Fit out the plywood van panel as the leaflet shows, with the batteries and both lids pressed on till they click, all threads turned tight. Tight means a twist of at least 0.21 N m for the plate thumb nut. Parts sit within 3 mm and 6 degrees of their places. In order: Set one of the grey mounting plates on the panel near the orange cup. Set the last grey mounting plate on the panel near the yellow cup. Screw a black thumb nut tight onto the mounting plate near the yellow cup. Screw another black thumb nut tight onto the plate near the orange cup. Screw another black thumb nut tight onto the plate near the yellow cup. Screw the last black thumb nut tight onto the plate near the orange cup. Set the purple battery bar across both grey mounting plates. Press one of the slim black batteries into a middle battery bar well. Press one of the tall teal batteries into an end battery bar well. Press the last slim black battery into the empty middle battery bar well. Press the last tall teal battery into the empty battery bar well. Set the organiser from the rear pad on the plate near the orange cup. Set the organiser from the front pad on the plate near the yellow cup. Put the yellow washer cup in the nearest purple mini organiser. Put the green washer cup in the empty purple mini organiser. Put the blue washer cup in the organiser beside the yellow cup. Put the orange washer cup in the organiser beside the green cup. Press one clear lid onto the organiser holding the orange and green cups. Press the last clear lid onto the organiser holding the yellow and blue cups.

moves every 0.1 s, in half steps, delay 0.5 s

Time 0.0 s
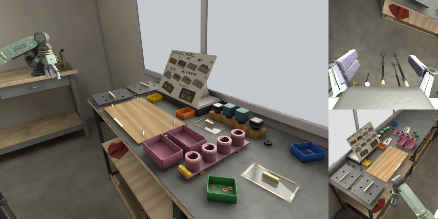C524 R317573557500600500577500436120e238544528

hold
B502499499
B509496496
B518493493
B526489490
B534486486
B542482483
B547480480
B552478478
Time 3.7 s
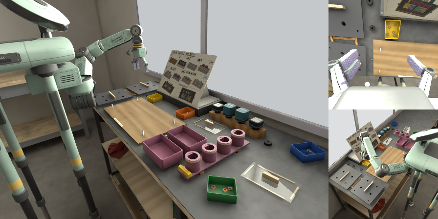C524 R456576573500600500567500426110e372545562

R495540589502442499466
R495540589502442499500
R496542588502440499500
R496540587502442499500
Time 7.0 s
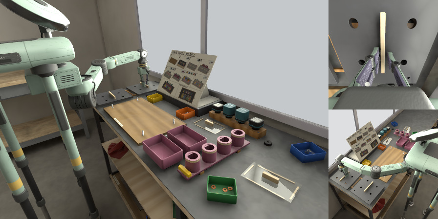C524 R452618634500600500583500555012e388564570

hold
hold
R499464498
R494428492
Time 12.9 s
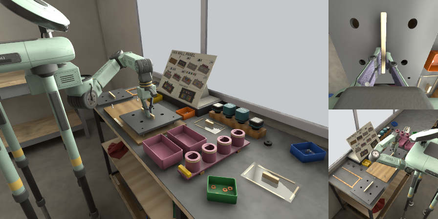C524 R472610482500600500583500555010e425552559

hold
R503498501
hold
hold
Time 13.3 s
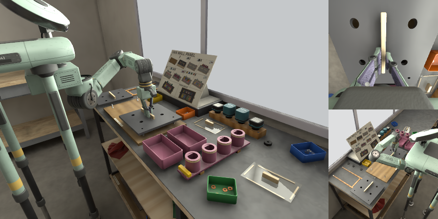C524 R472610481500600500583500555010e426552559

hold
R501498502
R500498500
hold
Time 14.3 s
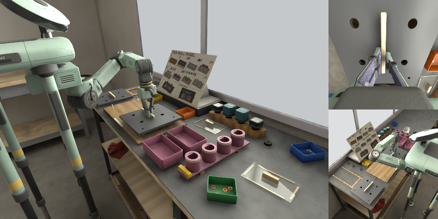C524 R472610481500600500583500555010e426552559

R500506500
R500508500
R500508500
R500508500
R499510498
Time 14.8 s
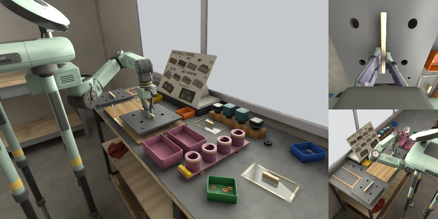C524 R472610481500600500583500555010e426552559

R499510498
R500508500
R500508500
R500508500
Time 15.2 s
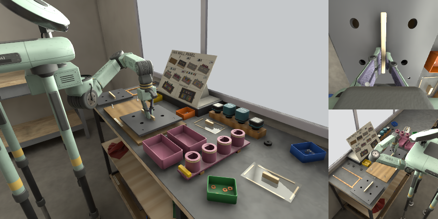C524 R472612482500600500583500555010e426553559

R500508500
R500508500
hold
hold
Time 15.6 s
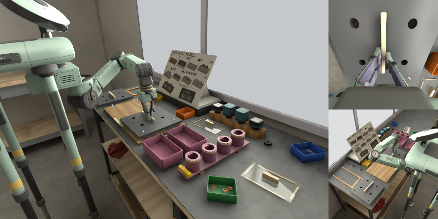C524 R472615481500600500583500555010e426554559

R497502499
R496502500
hold
R498506501500498500514
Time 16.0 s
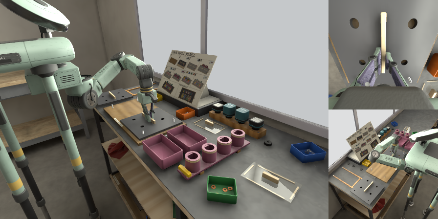C524 R472617481500600500583500555010e427554559

hold
hold
hold
hold
hold
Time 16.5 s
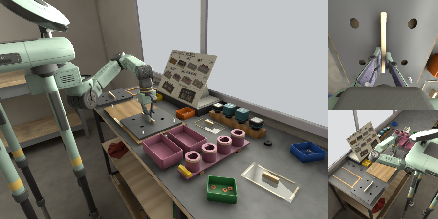C524 R472617481500600500583500555011e426554559

hold
hold
R499468498
R495436504500496500516
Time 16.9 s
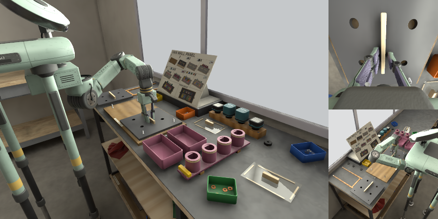C524 R472617482500600500583500556023e426554560

R479426528500478500500
R463434555500458500500
R452458571500446500500
R446480577501440502500
R445494580499438503500
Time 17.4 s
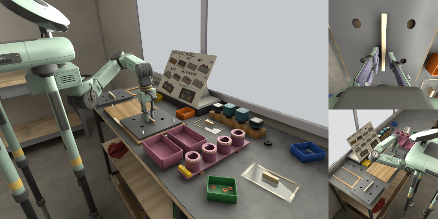C524 R471610482500600500582500557024e425552559

R445498580500438500500
R444500578500440500500
R446500577501440502500
R445500580501438502500
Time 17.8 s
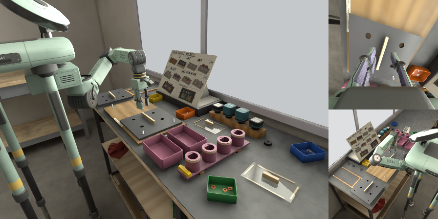C524 R460600498500600500551500586040e403548564

R444500578501438502500
R444498578501438502500
R446498577501440502500
R445500580501438502500
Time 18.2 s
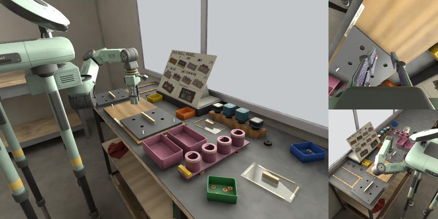C524 R449600513501600500513500599040e375550565

R446502577501440502500
R448504577503440501500
R447506579502438499500
R445506580500438500500
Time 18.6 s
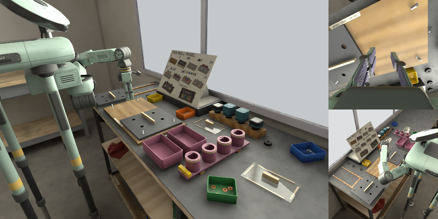C524 R435600532500600499461501592040e352552558

R445508580501438502500
R448508577503442501500
R448508577503440501500
R446506577501440502500e476500475
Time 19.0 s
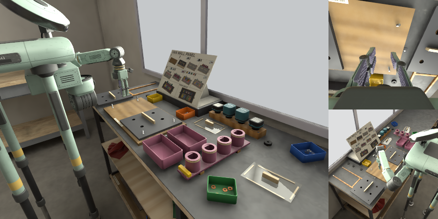C524 R425601547501600500428501569040e335554548

R445506580501440502500
R448508577503440501500
R448508577503440501500
R449508574500442500500
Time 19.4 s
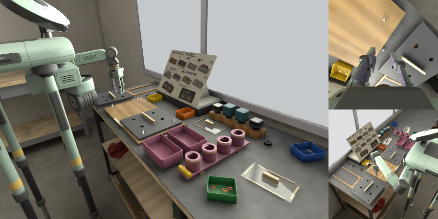C524 R411603566500600500403500523040e326553539

R452506571500446500500
R462504558503456501500
R472504542503468501500
R486504523503482501500
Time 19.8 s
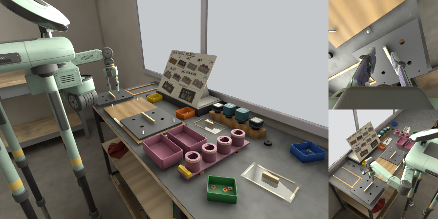C524 R400604581500600500401500483040e323553535

hold
R502500499500500500500
hold
hold
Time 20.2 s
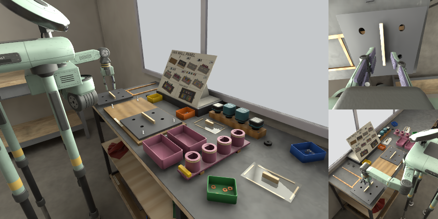C524 R391605593500600500413500451040e323552534

R502518499
R502536499
R502544499
R502540499
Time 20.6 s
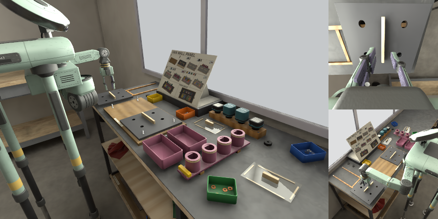C524 R391605594500600500414500448040e323552534

R500536500
R500530500
R500516500
R500504500
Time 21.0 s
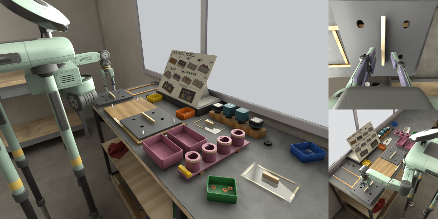C524 R391612594500600500414500448040e323554535

hold
R500500500500500500460
hold
hold
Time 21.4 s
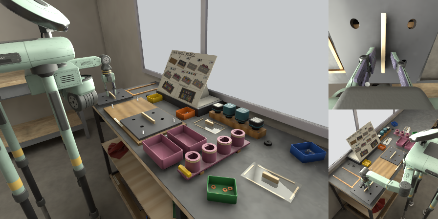C524 R391618594500600500414500449040e322557536

hold
hold
hold
hold
hold
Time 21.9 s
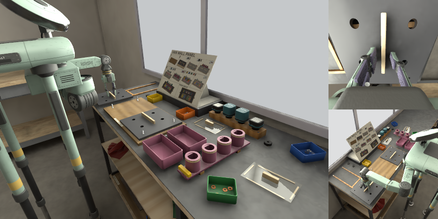C524 R391618594500600500414500449029e322557536

hold
hold
hold
hold
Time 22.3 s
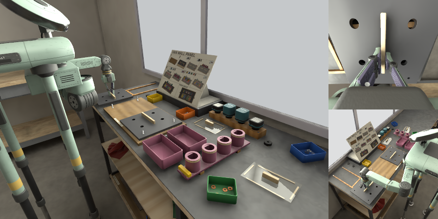C524 R391618594500600500414500449010e322557536

R499464498
R504430494
R522410471e511460491
R545410442e509484501
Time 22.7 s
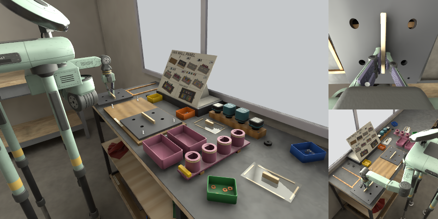C524 R391618594500600500414500449010e322557536

R560440418e509494507
R572472404500498500500e513490510
R578490397e517504523
R577496395497498499500e526502530
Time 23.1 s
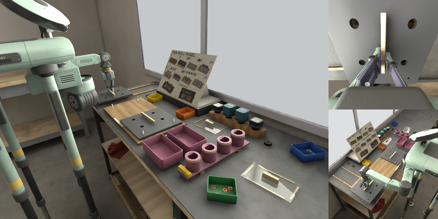C524 R392608593500600500414500448010e323551534

R576500398497498499500e533484527
R577500395e547494543
R576502398500498500500e558494549
R575506401e568494553
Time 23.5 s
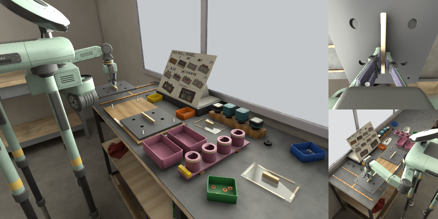C524 R406597574500600501415500447010e326550537

R563518414497498499500e568504552
R551530430e559502540
R533538455
R518536477
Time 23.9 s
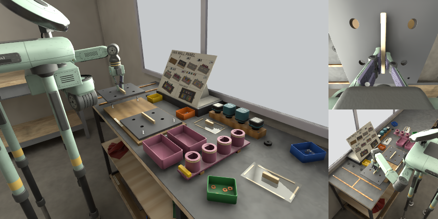C524 R423597552500600501416500446010e336548545

R509524490
hold
hold
hold
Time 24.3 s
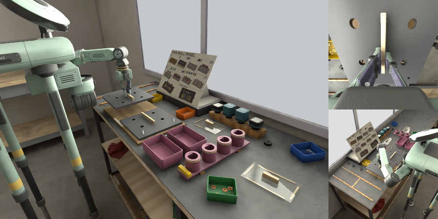C524 R436603535500600500417500445010e349547554

R500500500
R500504500
R500506500
R500508500
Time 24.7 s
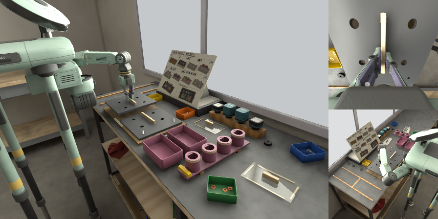C524 R438607533500600500417500445010e350548555

R500508500
R500508500
R500506500
R500508500
R500508500
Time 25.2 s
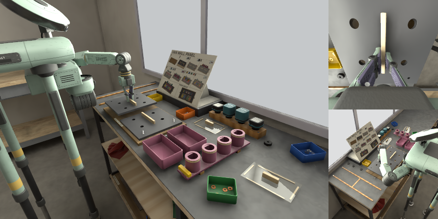C524 R438609533500600500417500445010e350548555

R500508500
R500506500
R500506500
R499508498
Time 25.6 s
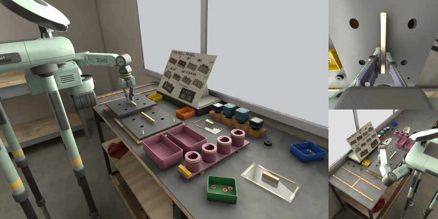C524 R438611533500600500417500445010e350549555

R499508498
R500508500
R501508502
R500506500
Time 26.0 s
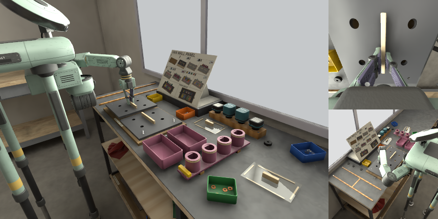C524 R438613533500600500417500445010e350549556

R500506500
R498504501
R498502501
R500498500
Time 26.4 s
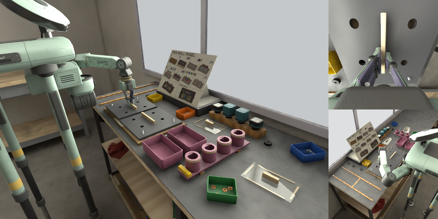C524 R438615533500600500417500445010e350550556

hold
hold
hold
hold
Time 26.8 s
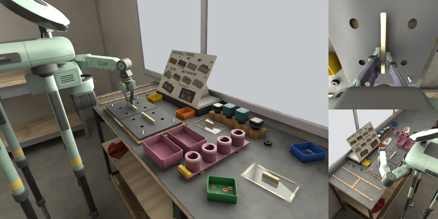C524 R438617533500600500417500445010e350550556

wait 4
R499500498500498500514
hold
R500500500500500500500
hold
hold
hold
R500466500500500500526
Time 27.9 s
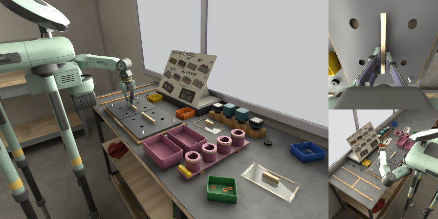C524 R438617533500600500417500444016e350550556

R502432510
R506424545
R512438584
R523464610
R531486619e527516521
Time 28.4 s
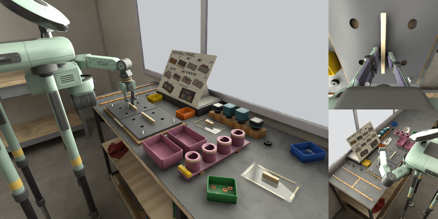C524 R438616533500600500417500445024e350549556

R538496621e540516527
R545500620e551514528
R554502616
R562506610
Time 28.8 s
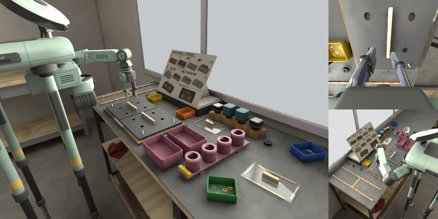C524 R440601546500600500417500444048e350547555

R574512607
R579518599
R585524592
R592526587
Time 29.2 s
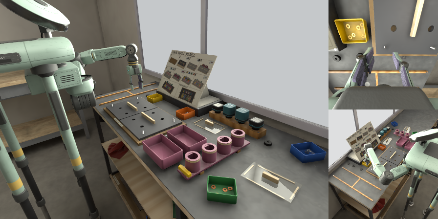C524 R448600572500600499417499444050e361551561

R599526579
R599524569
R592520557
R583520547
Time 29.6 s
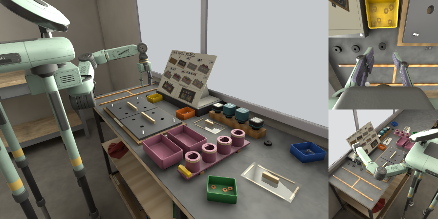C524 R463603594500600498417499444050e382555567

R565518535
R548516525
R525510513
R511504504
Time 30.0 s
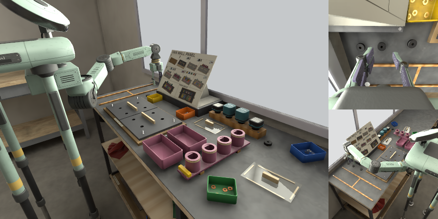C524 R484608611500600498417499444050e409560567

hold
R500500500502502499500
hold
hold
